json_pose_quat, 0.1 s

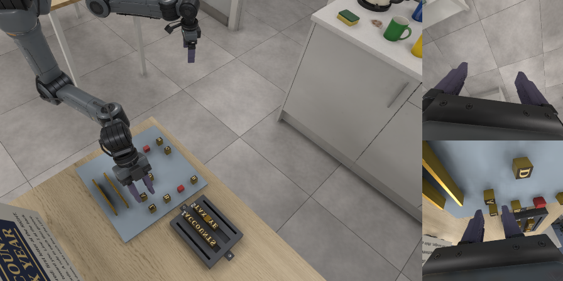R 287 -614 61, 23 -45 -86, 89 45 0, 36. L 545 18 75, 0 0 -100, 0 100 0, 94. Base. Camera 329 -1063 932, 19 56 -80, 97 -23 7
{"right": {"position": [0.287, -0.614, 0.061], "rotation": [0.222, 0.506, 0.823, -0.136], "gripper": 0.036}, "left": {"position": [0.545, 0.018, 0.075], "rotation": [0.000, 0.000, 1.000, 0.000], "gripper": 0.094}, "base": [0.000, 0.000, 0.000]}

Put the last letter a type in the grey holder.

{"right": {"position": [0.286, -0.613, 0.047]}}
